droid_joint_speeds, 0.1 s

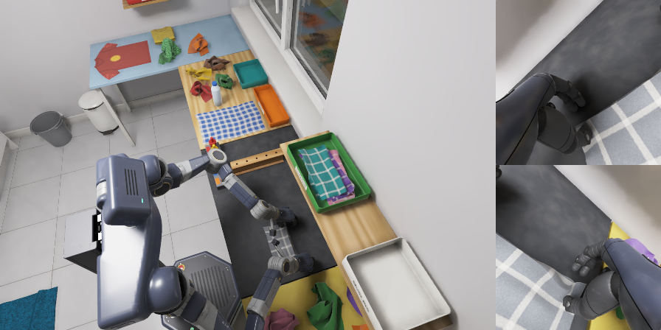R joints 46 53 -100 83 21 -50 56, 562 -159 18, 6 1 -100, 100 5 6, 39, tips 16 19 125, 24 73 126, 6 73 125, -10 41 66, -21 39 60. L joints 21 60 -102 74 22 -53 74, 571 37 17, 6 -1 -100, -99 10 -6, 35, tips 15 -23 124, 24 -73 126, 7 -73 126, -10 -40 66, -21 -40 59. Torso joints 605. Base. Camera 294 -445 1338, 13 55 -82, 95 -30 -6

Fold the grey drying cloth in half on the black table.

[-0.03, 0.00, 0.02, -0.04, 0.00, 0.01, 0.00, 0.77, 0.000, 0.000, 0.000, 0.000, 0.000, 0.000, 0.000, 0.000, 0.000, 0.000, 0.000, 0.000, 0.000, 0.000, 0.000, -0.03, 0.08, -0.07, -0.04, 0.07, 0.05, 0.06, 0.68, 0.000, 0.000, 0.000, 0.000, 0.000, 0.000, 0.000, 0.000, 0.000, 0.000, 0.000, 0.000, 0.000, 0.000, 0.000, 0.002, 0.000, 0.000, 0.00]
